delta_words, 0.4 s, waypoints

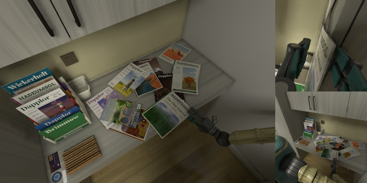R 279 901 417, -68 0 73, 0 100 0, 52. Base. Camera 909, -6 83 56, 100 7 0

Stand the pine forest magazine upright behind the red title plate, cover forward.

R right 2 up 1 tipaway 0 close 40 B500500500
